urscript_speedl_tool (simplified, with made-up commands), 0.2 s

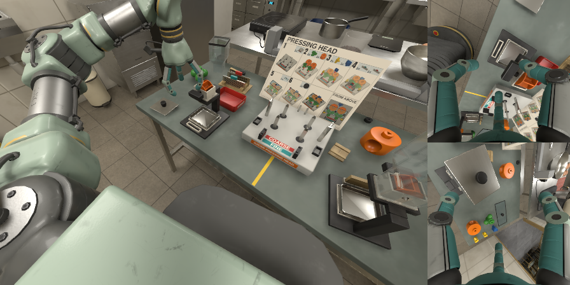R 500 109 97, 35 83 43, 89 -44 12, 142, tips 0 -82 147, 71 41 147, -71 41 147. L -105 325 508, 5 100 5, -32 -3 95, 80, tips 0 48 146, 41 -24 146, -42 -24 146. Base. Head 27 52. Camera 562, 0 79 61, 100 0 0

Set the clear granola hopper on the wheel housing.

right: speedl(in_tool([0.001, -0.001, -0.001, 0.00, 0.00, 0.00]), a=5)
right: rq_move(0)
right: set_thumb([0.000, 0.000, 0.000])
right: set_index([0.000, 0.000, 0.000])
right: set_middle([0.000, 0.000, 0.000])
left: speedl(in_tool([0.002, 0.001, 0.000, 0.00, 0.00, 0.00]), a=5)
left: rq_move(111)
left: set_thumb([0.000, 0.000, 0.000])
left: set_index([0.000, 0.000, 0.000])
left: set_middle([0.000, 0.000, 0.000])
set_base([-0.042, 0.114, -0.16])
set_head([0.00, 0.00])
